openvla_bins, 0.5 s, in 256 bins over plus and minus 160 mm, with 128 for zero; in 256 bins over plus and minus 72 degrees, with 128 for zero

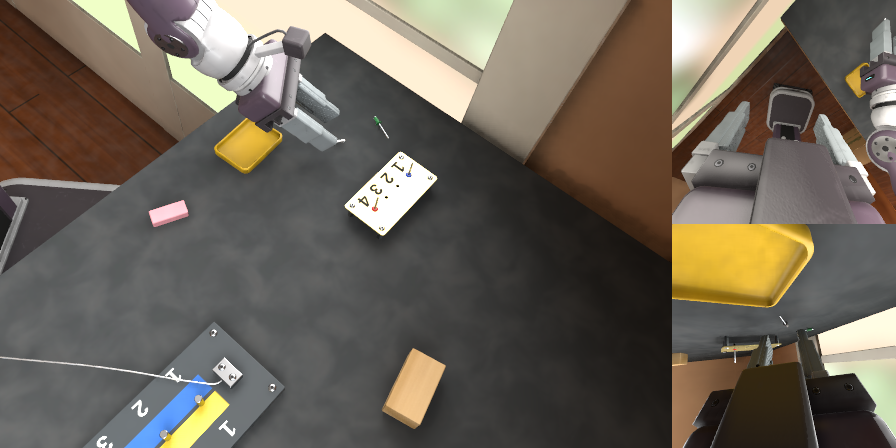R -15 -130 723, 68 40 62, 6 -87 50, 38. L -137 -380 679, -8 49 87, -4 87 -49, 94. Camera 1405, 8 -49 -87

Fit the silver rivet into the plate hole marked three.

127 134 141 128 128 128 30 128 128 128 128 128 128 255
